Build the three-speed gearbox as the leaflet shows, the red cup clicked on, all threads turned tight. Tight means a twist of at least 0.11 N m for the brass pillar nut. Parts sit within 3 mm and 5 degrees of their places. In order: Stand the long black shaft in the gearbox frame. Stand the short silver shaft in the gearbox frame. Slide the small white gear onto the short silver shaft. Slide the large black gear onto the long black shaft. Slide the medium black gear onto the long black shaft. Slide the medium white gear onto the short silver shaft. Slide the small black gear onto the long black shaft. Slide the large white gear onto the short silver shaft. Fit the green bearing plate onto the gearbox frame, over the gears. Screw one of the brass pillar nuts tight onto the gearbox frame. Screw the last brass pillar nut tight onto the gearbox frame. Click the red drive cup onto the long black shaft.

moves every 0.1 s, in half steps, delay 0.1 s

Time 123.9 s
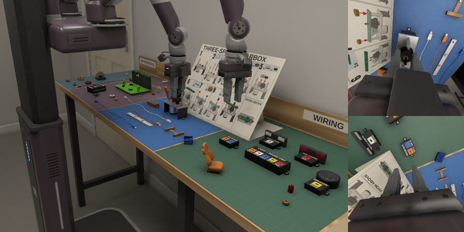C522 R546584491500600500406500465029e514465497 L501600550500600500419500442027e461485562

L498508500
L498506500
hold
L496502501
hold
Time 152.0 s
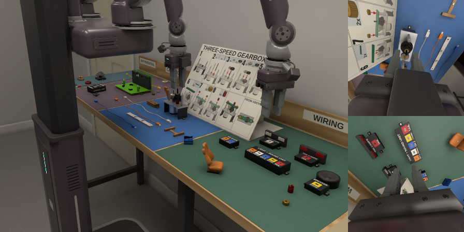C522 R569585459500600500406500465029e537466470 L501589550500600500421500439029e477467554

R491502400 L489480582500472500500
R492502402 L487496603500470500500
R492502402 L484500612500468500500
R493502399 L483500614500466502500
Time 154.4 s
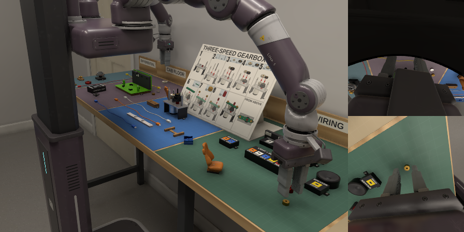C522 R566610402500600500406500465029e528506436 L485598676500600498551499414043e455495631

L498578500502488500500
L498546500
hold
hold
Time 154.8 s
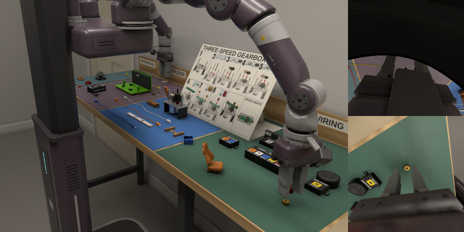C522 R566610402500600500406500465029e528506436 L485611677499600499558499418046e455512631

hold
hold
hold
R495514503 L498520500502498500500
R493530506 L498538500
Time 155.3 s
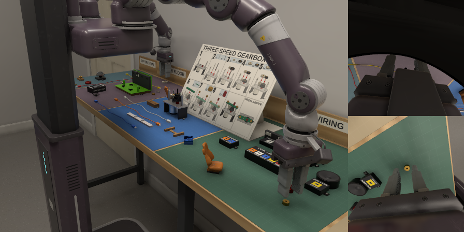C522 R566610402500600500406500465029e528506436 L485611677500600499558500419046e455512630

R493536506 L498542500502500498500
R496532503 L498538500
R496518501500500500500 L498522500
hold
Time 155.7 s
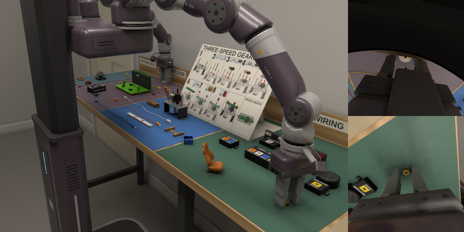C522 R565618403500600500406500465029e527513436 L485620677500600500558500419046e454522629

R498498500
R498498500500500500471 L496498501500500500479
hold
L498500500
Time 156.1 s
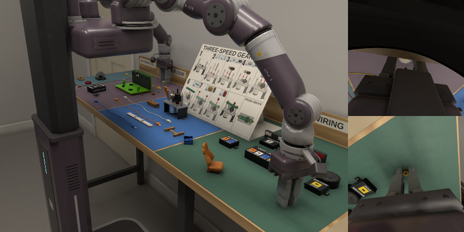C522 R565618403500600500406500465015e527514436 L485620677500600500558500419030e454524628

hold
hold
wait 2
R498470500 L498470498
R498440500 L498440498
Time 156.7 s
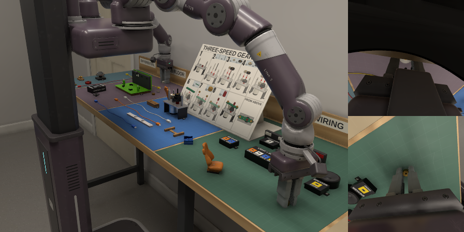C522 R565618403500600500406500465015e527514437 L485620677500600500558500419030e454524628

R498410500 L498408500500502500500
R495396505502498500500 L495394495500508500500
R493394518502496500500 L498392480500520500500
R492406539500494502500 L500406459498530502500
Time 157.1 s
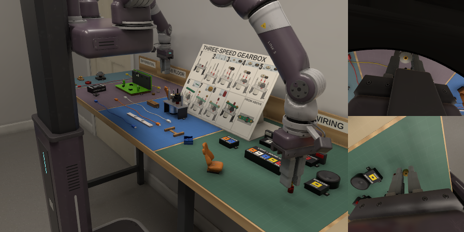C522 R565602403501600500407500465015e528496436 L485603677501600501556501417030e455502631

R490430568500492502500 L504432430498536502500
R486458591500490502500 L507460407498538500500
R483478606502490502500 L507482394498540500500
R482490610502490502500 L508494390498540502500
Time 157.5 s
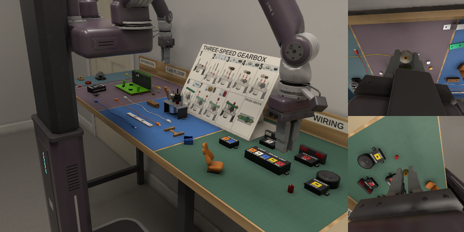C522 R563587416500600499409500460015e528476443 L487589663501600502535501406030e457481624

R482496610502492500500 L508498390498540500500
R481498612502492500500 L507500388498540500500
R480498610502492500500 L508500390498538500500
R482496610500490500500 L507500388498538500500
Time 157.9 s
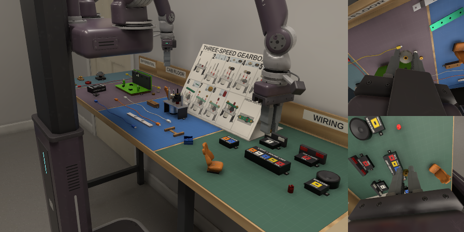C522 R560587439500600500411500454015e531468455 L489588640500600501506501400030e462471613

R484496610500490500500 L507500388498540500500
R482498610502490500500 L509500388498540500500
R481498612502492500500 L509500388498538500500
R483498612502492500500 L507498388500540500500
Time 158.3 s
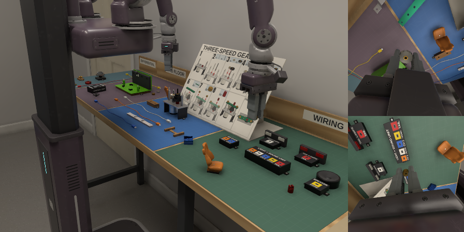C522 R557586463500600499415500448015e533464470 L491588616500600501478501402030e467467600

R482498610502490502500 L508498390500540498500
R483498606502492502500 L507500388498538498500
R486498591500494500500 L509500386498540500500
R488498568 L507500386498540500500
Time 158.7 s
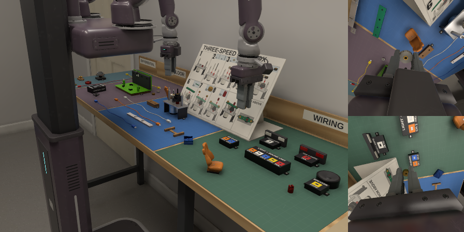C522 R554587486500600500418500443015e534462487 L494588593500600502451502413030e472464585

R492498539 L509498388498538500500
L509498388498538500500
L508500394498536498500
L507502405498532498500
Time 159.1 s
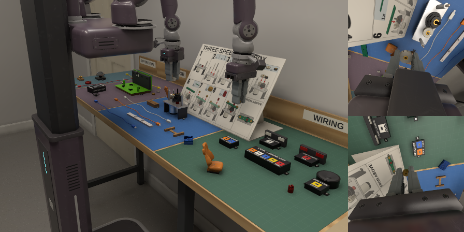C522 R552587495500600500419500442015e534462494 L496588570500600502429501430030e475464567

L503514436498520500500
L501526467498508500500
L500520488
hold
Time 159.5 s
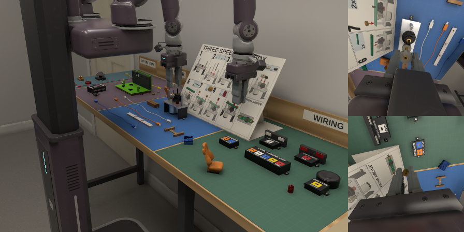C522 R552587495500600500419500442015e534462494 L497592555500600501419500441030e476467557

hold
hold
hold
L498500500
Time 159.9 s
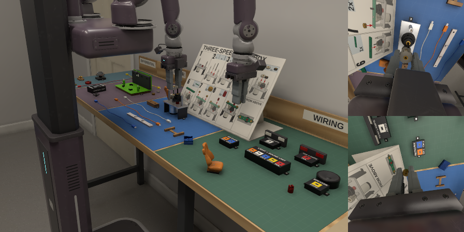C522 R552587495500600500419500442015e534462494 L497593555500600501419500442030e477468557

L496502501
L496504501
L496506501
L496508501
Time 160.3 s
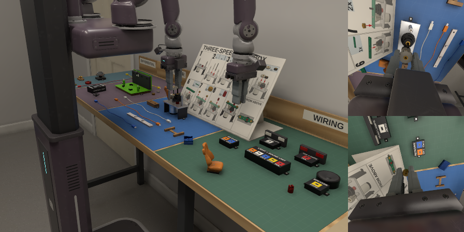C522 R552587495500600500419500442015e534462494 L497593555500600501419500442030e477469557

L496510501
L498510500
L498510500
L498510500
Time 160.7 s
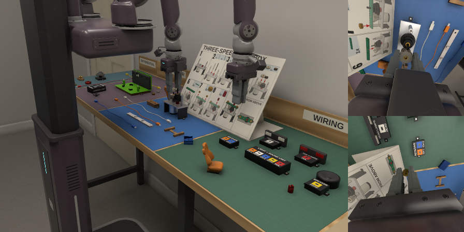C522 R552587495500600500419500442015e534462494 L497596555500600501419500441030e478471557

L498510500
L498508500
L498508500
L498510500
